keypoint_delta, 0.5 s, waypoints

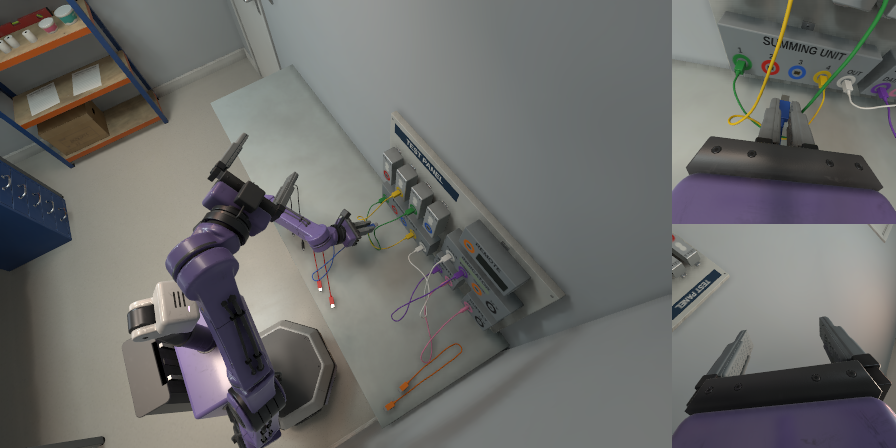R -172 450 353, 29 16 94, -66 -68 32, 94. L -9 1093 534, 77 50 40, 46 -1 -89, 15. Base. Camera 1235, -10 89 45, 99 12 0

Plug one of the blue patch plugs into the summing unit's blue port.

R500499501499502498499502499 L577538507492500516505500490 B500500500
